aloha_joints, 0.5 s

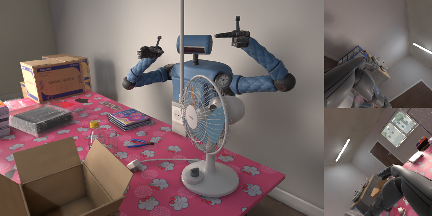R joints 86 17 -33 139 32 -91 134, 421 -1 475, 29 96 2, 95 -29 9, 96, tips 17 -13 122, 29 106 124, 6 107 125, -18 107 121. L joints 49 100 20 126 55 -84 142, 399 483 573, 99 -13 4, -13 -99 -1, 96, tips 17 11 123, 29 -103 124, 6 -104 125, -13 -40 67. Torso joints 293. Camera 1245 1124 656, -58 -74 -34, -78 62 -3
[0.858, 1.747, 0.349, 2.199, 0.962, -1.457, 2.484, 1.00, 0.017, 0.011, 0.123, 0.029, -0.103, 0.124, 0.006, -0.104, 0.125, -0.013, -0.040, 0.067, 1.497, 0.294, -0.570, 2.425, 0.563, -1.590, 2.339, 1.00, 0.017, -0.013, 0.122, 0.029, 0.106, 0.124, 0.006, 0.107, 0.125, -0.018, 0.107, 0.121, 0.293]

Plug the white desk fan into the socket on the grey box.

[0.809, 1.457, 0.227, 2.312, 0.528, -1.170, 2.182, 0.67, 0.017, -0.004, 0.124, 0.028, -0.086, 0.125, 0.006, -0.087, 0.125, -0.013, -0.039, 0.067, 1.497, 0.294, -0.570, 2.425, 0.563, -1.591, 2.339, 1.00, 0.017, -0.013, 0.122, 0.029, 0.106, 0.124, 0.006, 0.107, 0.125, -0.018, 0.107, 0.121, 0.293]
